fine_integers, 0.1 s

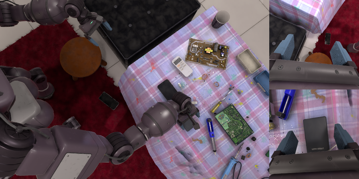R 771 -548 52, 2 -64 -77, -100 -2 0, 90. L 664 36 159, 19 -69 -70, -97 -26 0, 90. Camera 563 -362 1058, 8 10 -99, 80 -59 0
77129,-54780,5219,18442,-18012,6661,9000,66362,3556,15921,20057,-15400,8453,9000

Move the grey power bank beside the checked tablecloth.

76956,-54528,3049,18259,-18152,6666,9000,66370,3542,15951,20057,-15395,8446,9000
